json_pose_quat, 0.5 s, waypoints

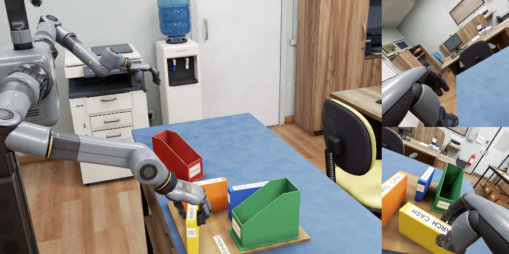R 458 -556 114, 7 23 -97, 96 -28 0, 22, tips 17 26 123, 25 64 125, 6 64 124, -14 64 122. L 514 295 252, 32 8 -94, -91 -24 -33, 51, tips 17 -13 124, 27 -81 125, 6 -81 125, -16 -81 121. Base. Camera 217 -1538 765, 23 90 -36, 96 -27 -6
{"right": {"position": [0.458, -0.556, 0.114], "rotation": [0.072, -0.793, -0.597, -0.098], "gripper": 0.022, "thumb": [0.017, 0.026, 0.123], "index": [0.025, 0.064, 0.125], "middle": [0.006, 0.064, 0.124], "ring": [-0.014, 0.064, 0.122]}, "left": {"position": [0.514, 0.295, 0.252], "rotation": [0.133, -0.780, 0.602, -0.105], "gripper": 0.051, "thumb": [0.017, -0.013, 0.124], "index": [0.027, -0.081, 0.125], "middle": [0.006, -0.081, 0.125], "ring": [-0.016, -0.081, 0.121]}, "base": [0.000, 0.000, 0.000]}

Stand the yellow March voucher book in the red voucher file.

{"right": {"position": [0.459, -0.545, 0.233], "rotation": [0.090, -0.783, -0.604, -0.121], "gripper": 0.007, "thumb": [0.022, 0.066, 0.106], "index": [0.023, 0.041, 0.115], "middle": [0.006, 0.054, 0.120], "ring": [-0.013, 0.057, 0.119]}}
